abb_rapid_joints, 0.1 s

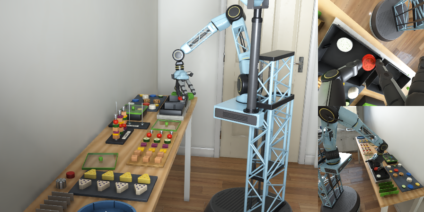R joints 47 34 63 121 -27 56 -122, 542 54 980, -19 9 -98, -88 43 21, 36, tips 0 -36 174, 30 126 155, 0 23 191, -30 126 155. Torso joints 477. Base. Camera -1099 2315 1688, 61 -75 -27, -77 -63 0
MoveAbsJ [47.3,34.0,63.2,120.6,-27.1,56.0,-121.7], vmax, fine, tool0;
g_MoveTo 36.4;
Set_thumb [0.0,-36.3,173.9];
Set_index [30.3,126.2,155.4];
Set_middle [0.0,23.5,191.1];
Set_ring [-30.3,126.2,155.4];
Set_torso [476.8];
Set_base [0.0,0.0,0.0];

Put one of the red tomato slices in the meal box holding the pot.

MoveAbsJ [46.6,34.9,61.7,120.9,-26.9,54.5,-119.6], vmax, fine, tool0;
g_MoveTo 21.7;
Set_thumb [0.0,-31.0,172.6];
Set_index [30.3,126.0,155.4];
Set_middle [0.0,22.8,191.2];
Set_ring [-30.3,126.0,155.4];
Set_base [0.1,0.0,0.0];
